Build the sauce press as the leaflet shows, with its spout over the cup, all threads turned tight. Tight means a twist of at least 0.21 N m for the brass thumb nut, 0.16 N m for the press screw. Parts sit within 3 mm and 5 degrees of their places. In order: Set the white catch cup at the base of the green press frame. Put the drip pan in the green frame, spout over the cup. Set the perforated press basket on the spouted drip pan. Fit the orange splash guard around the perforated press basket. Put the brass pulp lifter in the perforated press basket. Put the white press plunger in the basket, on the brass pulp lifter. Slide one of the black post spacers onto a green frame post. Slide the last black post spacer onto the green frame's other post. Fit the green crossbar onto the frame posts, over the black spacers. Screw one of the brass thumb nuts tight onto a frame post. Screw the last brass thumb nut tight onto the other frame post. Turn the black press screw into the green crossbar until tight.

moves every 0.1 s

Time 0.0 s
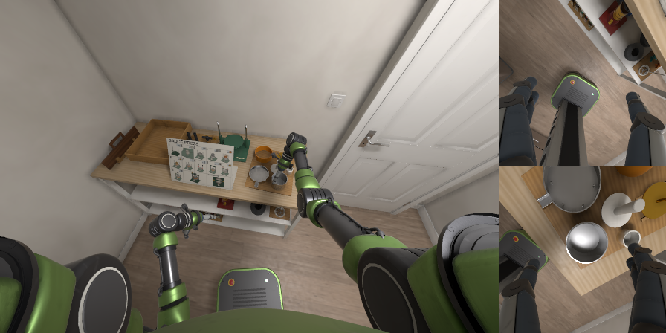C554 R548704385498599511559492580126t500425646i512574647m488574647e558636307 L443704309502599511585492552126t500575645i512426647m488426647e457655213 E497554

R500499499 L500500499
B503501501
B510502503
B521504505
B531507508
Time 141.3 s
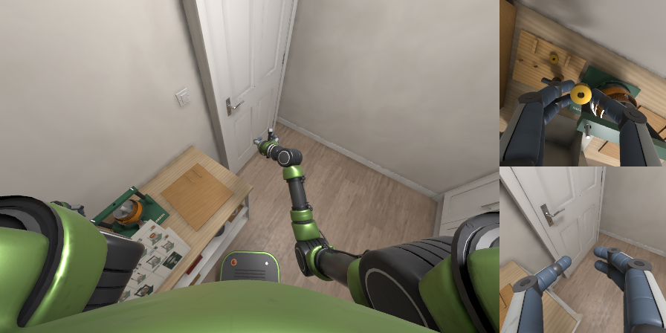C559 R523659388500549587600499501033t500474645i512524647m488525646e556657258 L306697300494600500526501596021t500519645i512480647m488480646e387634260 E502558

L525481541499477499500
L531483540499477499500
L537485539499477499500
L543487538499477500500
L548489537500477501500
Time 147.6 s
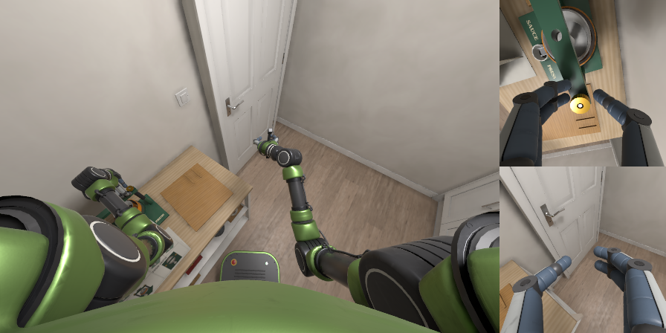C559 R522659387500549587600499501033t500474645i512524647m488525646e556657257 L347695333500600500449500586032t500524645i512476646m488475647e422652266 E502558

L537500506
L533498527i500500501
L509499529t500495499i500499500
L479498518t500495499
L464499492t500498500
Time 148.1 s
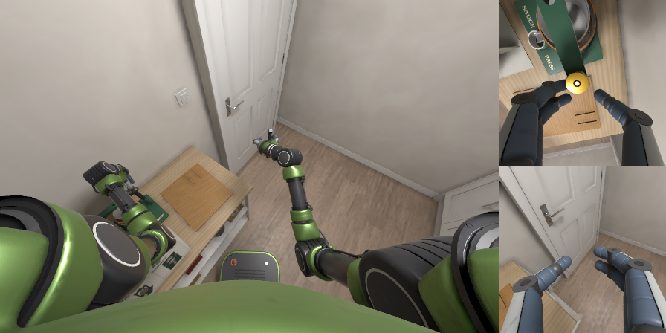C559 R522660387499549587600499501033t500474645i512524647m488525646e554657257 L351695340500600499449501586036t500525645i512468647m488476647e423652267 E502558

L466499470
L493500468i500511499
L521499479
L537500506i500502500
L533498527
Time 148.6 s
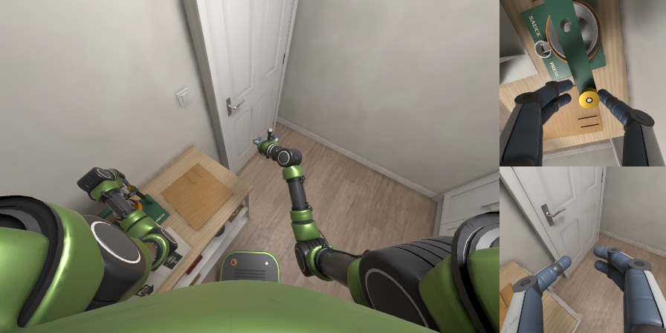C559 R523659387500549587600499501033t500474645i512524647m488525646e557657258 L354695335500600500449500586037t500530647i512477647m488476647e427654264 E502558

L509499530i500499500
L479498518
L464499492
L466499470
L493500468i500511498
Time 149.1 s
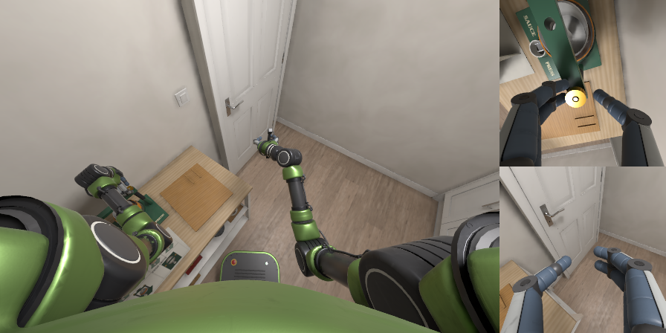C559 R522659387499549587600499501033t500474645i512524647m488525646e555657257 L346695336500600499449501586035t500525646i512474647m488472648e421652267 E502558

L521500479
L537500506i500502500
L533498527
L509499530
L479498518i500499500
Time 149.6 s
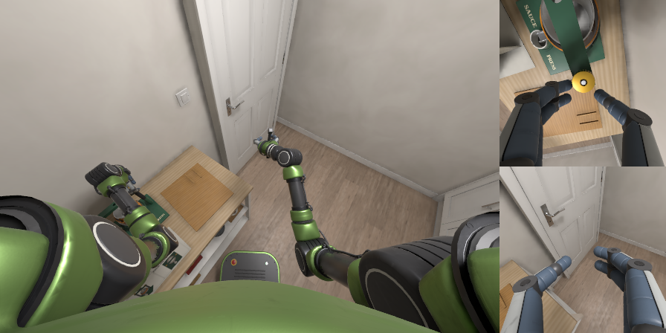C559 R522660387500549587600499501033t500474645i512524647m488525646e555657257 L354695340500600499449500586033t500525646i512476647m488476647e426653265 E502558

L464499491
L466499470i500504499
L493500468i500511498
L521499480i500505499
L537500506i500501500
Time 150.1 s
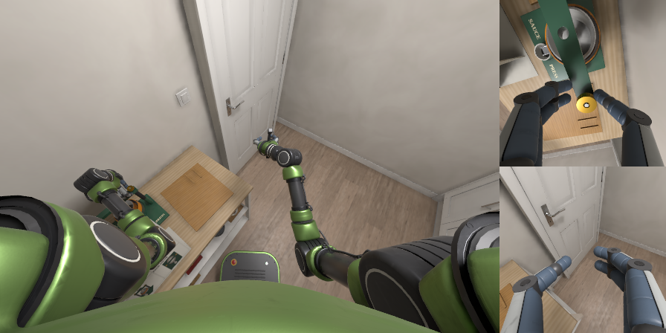C559 R523659387500549587600499501033t500474645i512524647m488525646e557657258 L351695333500600500449500586034t500527646i512477646m488476647e425653264 E502558

L533498527
L509499529
L479498518
L464499492
L466499470
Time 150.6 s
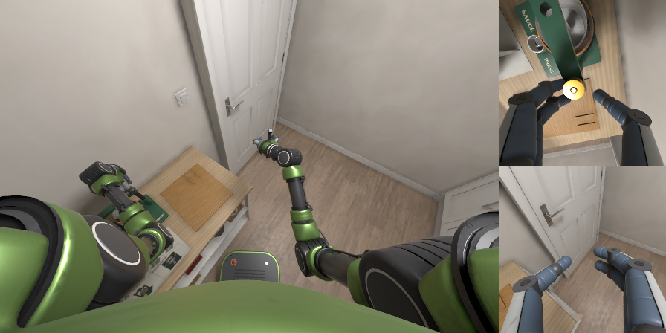C559 R522660387499549587600499501033t500474645i512524647m488525646e554657257 L348695339501600499449501586037t500525646i512469648m488473647e421652268 E502558

L493500468i500511498
L520500480
L537500506i500502500
L533498527
L509499529
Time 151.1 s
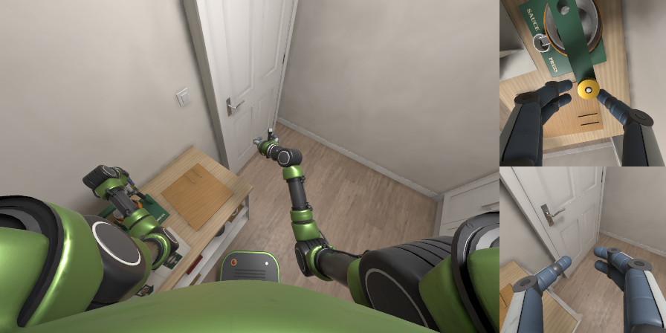C559 R523659387500549587600499501033t500474645i512524647m488525646e556657258 L356696338500600500449500586033t500527646i512477647m488476647e428654264 E502558

L479498518i500499500
L464499491
L466499470i500504499
L493500468i500511498
L521499480i500505499
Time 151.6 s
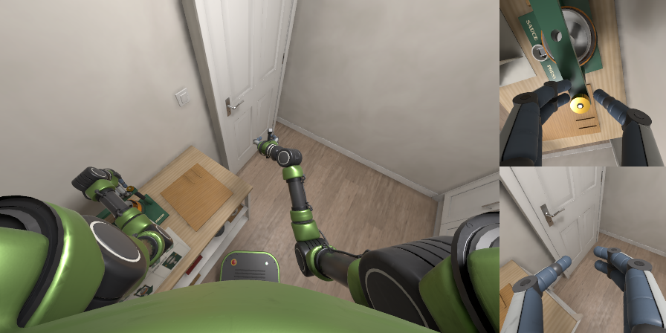C559 R522659387500549587600499501033t500474645i512524647m488525646e556657257 L347695333500600500449500586033t500525646i512476646m488475647e422652266 E502558

L537500506i500501500
L533498527
L509499530
L479498518
L464499492
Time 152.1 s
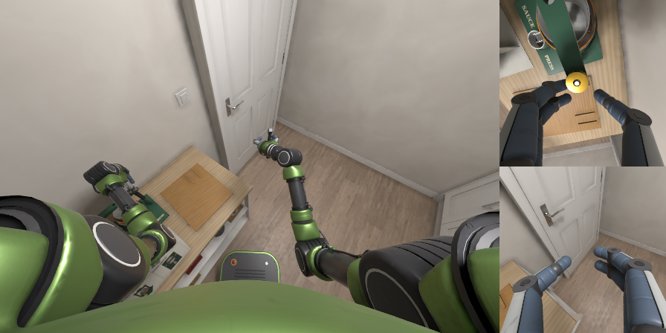C559 R522660387499549587600499501033t500474645i512524647m488525646e554657257 L351695340500600499449501586036t500525646i512468648m488476647e423652267 E502558

L463499470
L474500469i500511498
L484499479
Li500502500
hold
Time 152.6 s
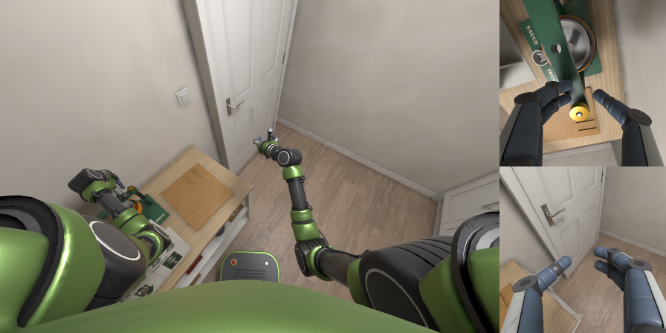C559 R523659387500549587600499501033t500474645i512524647m488525646e556657258 L344696333500600500449500586031t500525646i512477646m488476647e422652266 E502558

hold
Li500499500
hold
hold
L499500498
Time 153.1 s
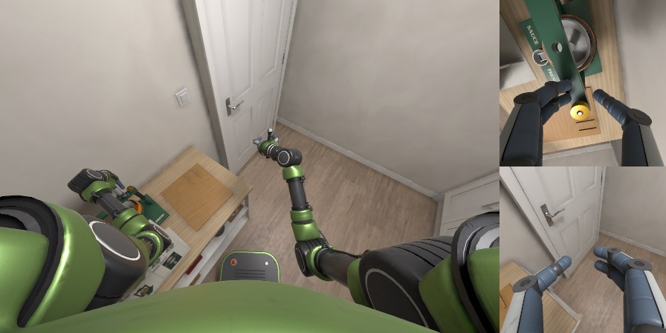C559 R522659387500549587600499501033t500474645i512524647m488525646e556657257 L344695332500600500449500586032t500525646i512476647m488476647e421652266 E502558

hold
hold
hold
L521498497
L538498499
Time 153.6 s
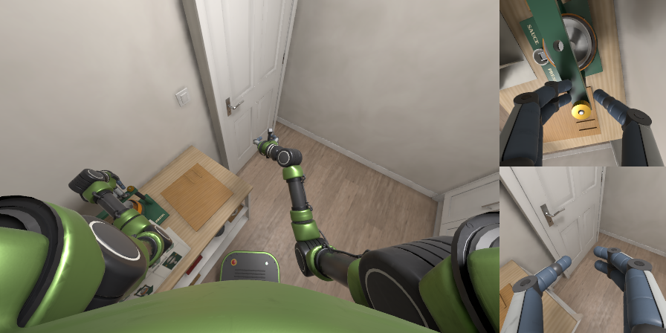C559 R522659387500549587600499501033t500474645i512524647m488525646e556657257 L346696332500600500449500586032t500525646i512476647m488476647e422652265 E502558

L545499514
L534499529
L508500529
L478499517t500495499
L464499492t500499500
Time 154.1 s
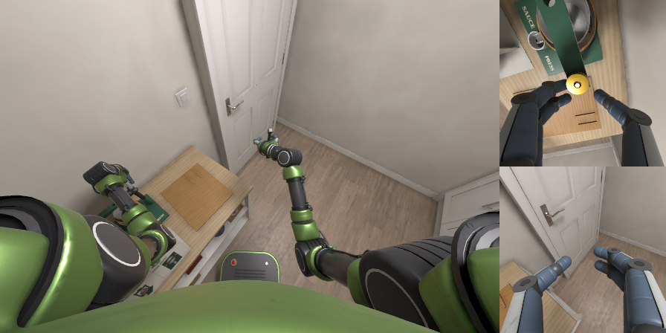C559 R522660387499549587600499501033t500474645i512524647m488525646e555657257 L351696340500600499449501586036t500525646i512468648m488476647e424652267 E502558

L467499471
L494499469i500510499
L521499480
L537500506i500502500
L533499527
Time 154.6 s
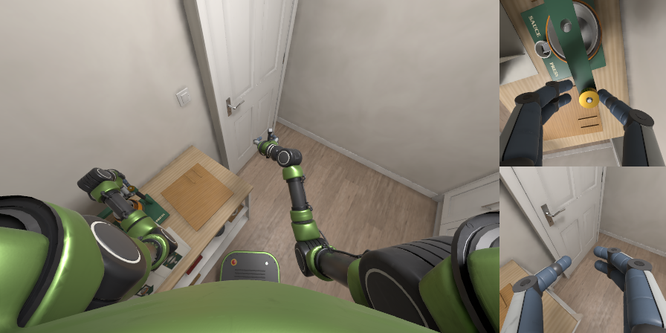C559 R523659387500549587600499501033t500474645i512524647m488525646e557657258 L353696335500600500449500586037t500531647i512477647m488476647e427654264 E502558

L509499529i500499500
L479498518t500495499
L464499492t500499499
L466499471
L493500468i500510498
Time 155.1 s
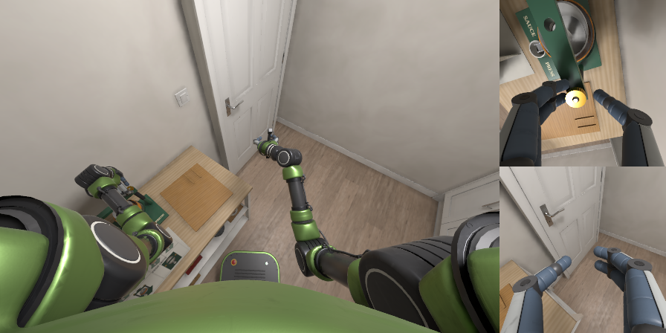C559 R522659387499549587600499501033t500474645i512524647m488525646e555657257 L346695335500600499449501586035t500525645i512474647m488472648e421652267 E502558

L521499479
L537500506i500501500
L533498527
L509499530t500494499
L479498518
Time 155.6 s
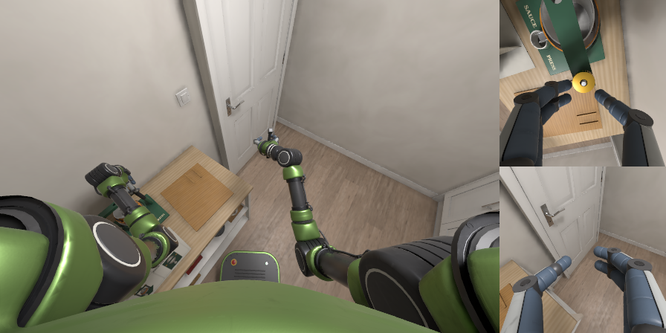C559 R522660387500549587600499501033t500474645i512524647m488525646e555657257 L354696340500600499449500586033t500526645i512475647m488476647e426653265 E502558

L464499492
L466499470
L493500468t500500501i500511498
L521499479i500505499
L537500506i500501499
